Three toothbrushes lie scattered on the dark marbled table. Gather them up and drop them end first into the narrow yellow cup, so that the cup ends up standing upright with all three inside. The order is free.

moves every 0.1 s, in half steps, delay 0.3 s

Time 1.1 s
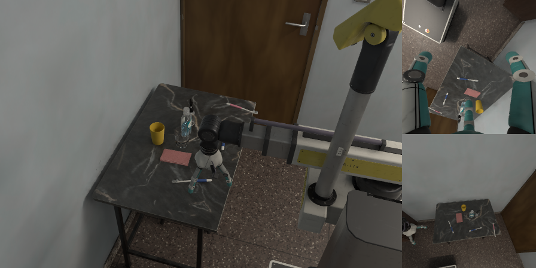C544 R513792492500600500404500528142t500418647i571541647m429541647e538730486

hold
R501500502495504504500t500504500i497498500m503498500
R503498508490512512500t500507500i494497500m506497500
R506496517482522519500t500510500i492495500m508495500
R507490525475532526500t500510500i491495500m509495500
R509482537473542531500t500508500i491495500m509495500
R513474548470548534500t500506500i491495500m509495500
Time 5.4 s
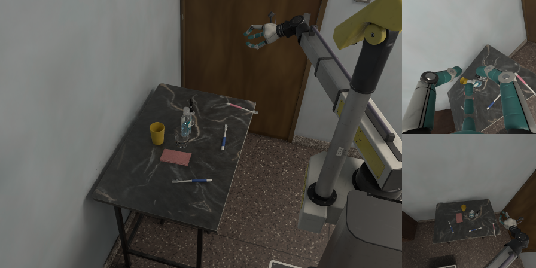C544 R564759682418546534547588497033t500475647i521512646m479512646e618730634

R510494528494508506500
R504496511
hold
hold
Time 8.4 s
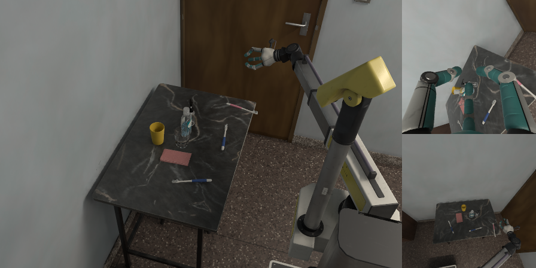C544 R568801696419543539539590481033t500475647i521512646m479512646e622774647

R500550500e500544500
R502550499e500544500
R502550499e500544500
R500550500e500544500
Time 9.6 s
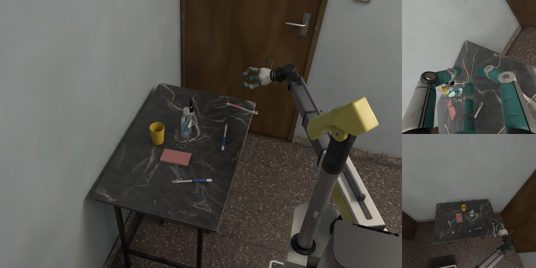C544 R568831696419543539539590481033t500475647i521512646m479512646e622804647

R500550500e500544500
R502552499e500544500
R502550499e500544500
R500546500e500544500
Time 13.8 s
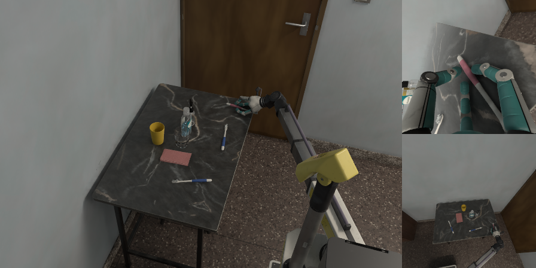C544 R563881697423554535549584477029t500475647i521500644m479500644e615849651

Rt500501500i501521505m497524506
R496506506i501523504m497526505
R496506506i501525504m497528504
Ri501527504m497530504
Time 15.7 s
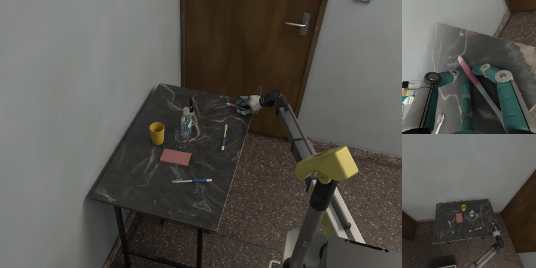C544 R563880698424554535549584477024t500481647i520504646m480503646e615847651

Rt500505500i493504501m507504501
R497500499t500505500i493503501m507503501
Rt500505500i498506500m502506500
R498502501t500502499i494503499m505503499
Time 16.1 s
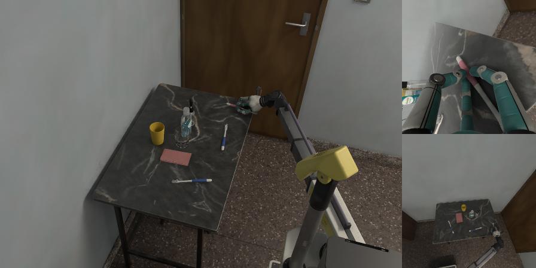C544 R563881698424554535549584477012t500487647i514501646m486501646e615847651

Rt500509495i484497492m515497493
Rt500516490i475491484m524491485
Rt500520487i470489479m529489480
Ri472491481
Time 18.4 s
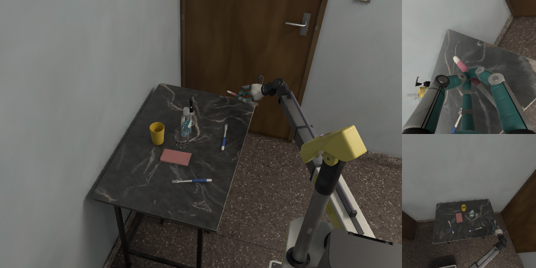C544 R563859698423553536548585478001t500496644i511501646m490500646e615826651

R500450500e500456500
R500448500e500456500
R500450500e500456500
R500450500e500456500
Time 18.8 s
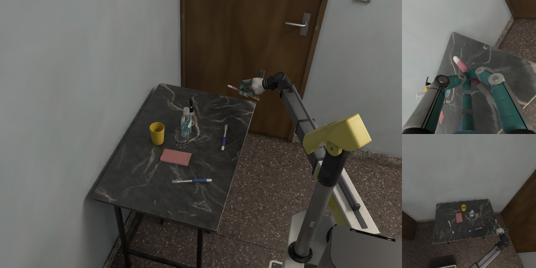C544 R563849698423553536548585478001t500496644i511501646m490500646e615816651

R500450500e500456500
R500454500e498456501
R500464500e496458501
R500478500e496472501
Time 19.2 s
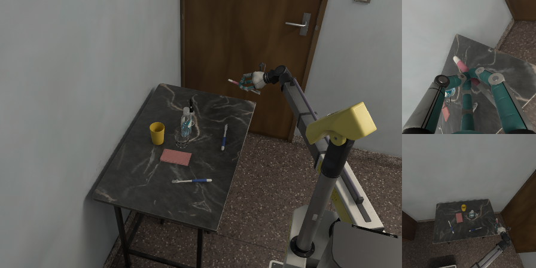C544 R563839698423553536548585478001t500496644i511501646m490500646e615806651

R500492500e498490501
hold
hold
hold
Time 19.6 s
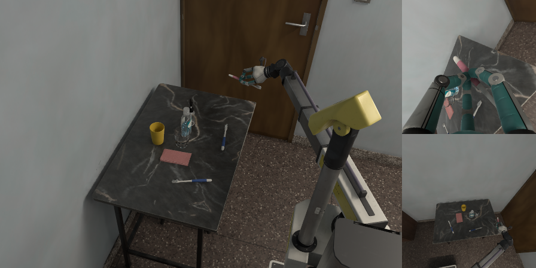C544 R563832698424555535549584477001t500496644i511501646m490500646e614798651

R483500489509496495500
R463500479517492489500
R442500468529488485500
R429498464538484482500
R416498456545482477500
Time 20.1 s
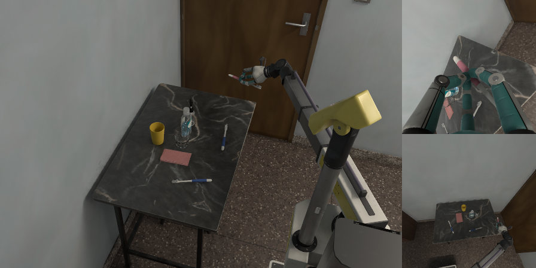C544 R562832697424555536551584479001t500496644i511501646m490500646e613798650

R409494454548480474500
R406492453548480474500
R406490453548478474500
R408490450547478472500
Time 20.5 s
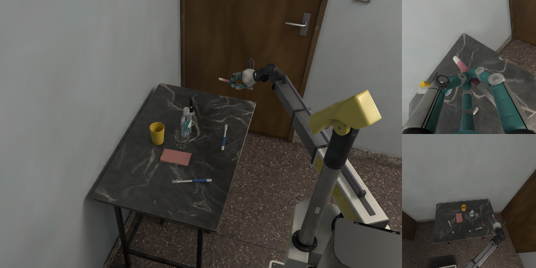C544 R547832690427554542562578507001t500496644i511501646m490500646e599798639

R407490449547476472500
R407488449549476470500
R409490448549474470500
R411490443548472468500
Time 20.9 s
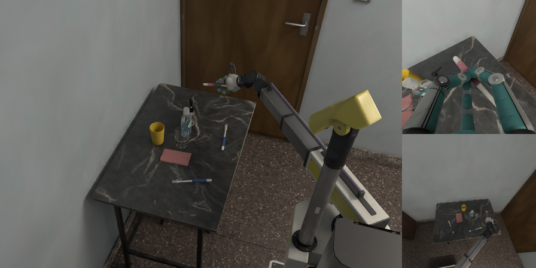C544 R527830680431552550572556542001t500496644i511501646m490500646e580798626

R413492442548472468500
R412492438547472466500
R413496436547470464500
R416500433548468461500
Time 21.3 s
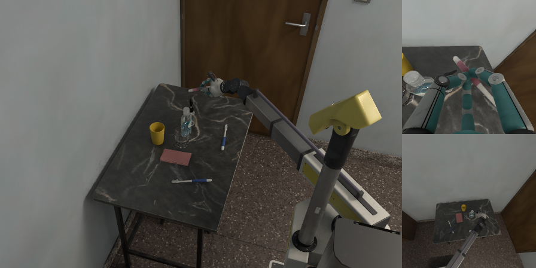C544 R508828669432549555569519569001t500496644i511501646m490500646e562798613

R420502431547466460500
R423504428546464458500
R426506425546462458500
R432510423548462455500
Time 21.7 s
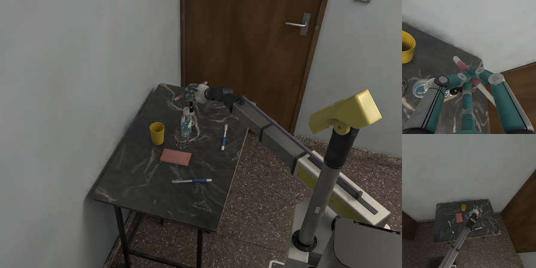C544 R489827655433548557552475582001t500496644i511501646m490500646e546798600

R435512421547462453500
R444512427541464455500
R453510436534468460500
R468510452527476469500
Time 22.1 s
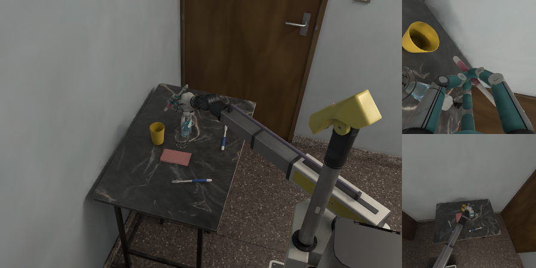C544 R473829639433550556515436575001t500496644i511501646m490500646e532798586

R477508466520484478500
R489504483510492488500
hold
hold
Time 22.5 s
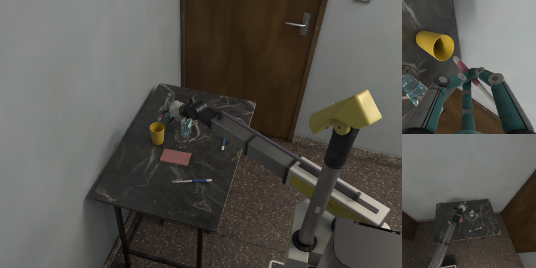C544 R463831625436554554478419554001t500496644i511501646m490500646e522798575

hold
hold
R496512501496500495500
R492524503490500489500
R487534505486500486500
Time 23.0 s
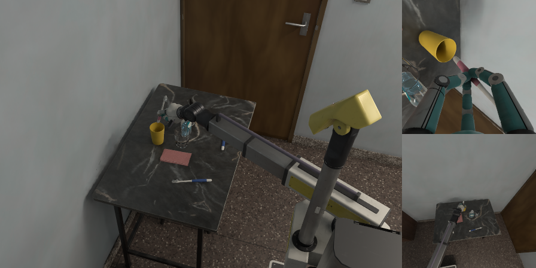C544 R462832623437555555472418550001t500496644i511501646m490500646e520798573

R485538505485500482500
R484540508484500480500
R484538510482500481500
R487536511482500481500
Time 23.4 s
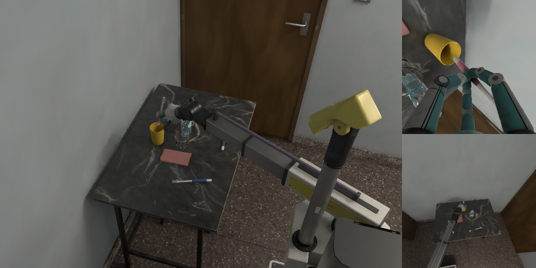C544 R460836624441562551466423555001t500496644i511501646m490500646e516798575

R487534511482500481500
R487530511485500482500
R488524509486500484500
R492518507489500487500
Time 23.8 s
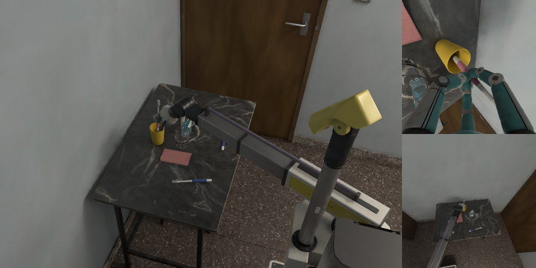C544 R457844625450576543456436563001t500496644i511501646m490500646e507798582

R494512506493500492500
R497506503496500495500
hold
hold
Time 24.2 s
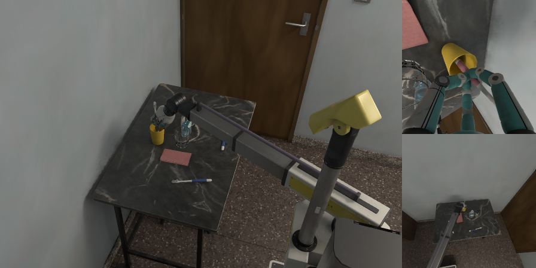C544 R455850627460585534450448569001t500496644i511501646m490500646e499798589

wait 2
Rt500515490i473489481m526489481
Rt500507494i481493487m518494487
Rt500492500i498503497m502503497
Rt500481502i510510500m490510500
Rt500482503i512511501m488511502
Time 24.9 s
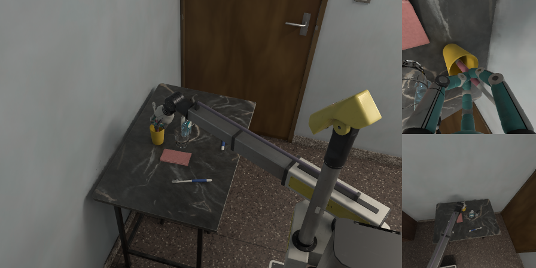C544 R455851627462586533448450570001t500496644i511500646m490500646e498798590

Ri511511502m489510502
Ri505505501m495505501
Ri501502500
hold
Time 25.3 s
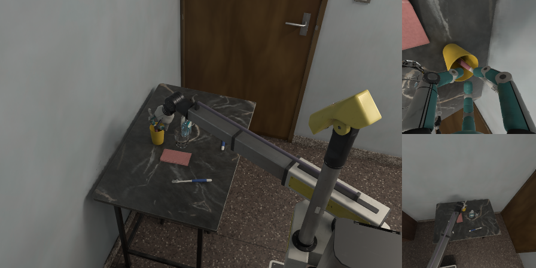C544 R455851627462586533448450570027t500478646i519509646m481509646e498798590

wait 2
R510494492504498505500t500498500i501501500m499501500
R520486484510494509500t500494500i504502500m496502500
R534476477514492516500t500491500i507504500m493504500
R542468476520490520500t500489500i509505500m491505500
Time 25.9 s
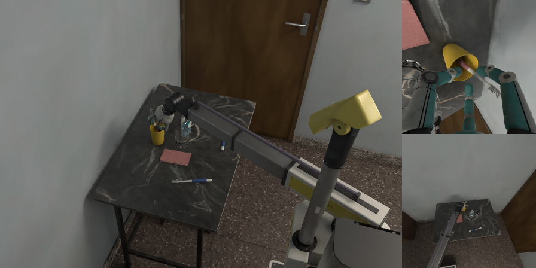C544 R455851627461586533448450570034t500476647i522513646m478513646e498798590

R555458488525492523500t500489500i510506500m490506500
R561448504526496525500t500489500i510506500m490506500
R565448521524500525500t500492500i508504500m492504500
R568452531519504523500
